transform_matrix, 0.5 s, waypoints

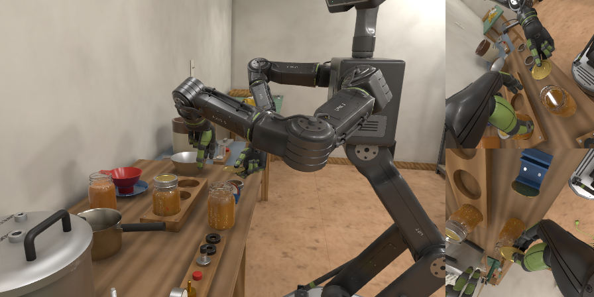R 377 164 152, 35 93 -3, -1 -3 -100, 0, tips 15 40 124, 24 54 125, 7 53 125, -10 42 56, -22 42 51. L 454 271 208, 7 -5 -100, 3 100 -5, 66, tips 15 -6 125, 24 -87 125, 7 -87 126, -10 -40 66, -22 -39 60. Base. Camera 231 1159 500, 18 -94 -27, -98 -19 1
right matrix: 0.935 -0.015 0.354 0.377 -0.355 -0.027 0.935 0.164 -0.004 -1.000 -0.031 0.152; gripper: 0.000; thumb: 0.015 0.040 0.124; index: 0.024 0.054 0.125; middle: 0.007 0.053 0.125; ring: -0.010 0.042 0.056; little: -0.022 0.042 0.051
left matrix: -0.997 0.026 0.068 0.454 0.023 0.998 -0.051 0.271 -0.069 -0.050 -0.996 0.208; gripper: 0.066; thumb: 0.015 -0.006 0.125; index: 0.024 -0.087 0.125; middle: 0.007 -0.087 0.126; ring: -0.010 -0.040 0.066; little: -0.022 -0.039 0.060
base: 0.000 0.000 0.000

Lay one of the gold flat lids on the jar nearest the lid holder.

right thumb: 0.017 0.053 0.119; index: 0.022 0.048 0.123; middle: 0.006 0.044 0.120; ring: -0.010 0.043 0.055; little: -0.021 0.041 0.052
left matrix: -0.966 0.253 0.044 0.450 0.255 0.965 0.052 0.289 -0.029 0.061 -0.998 0.208; index: 0.024 -0.088 0.125; middle: 0.007 -0.088 0.126; little: -0.021 -0.039 0.060
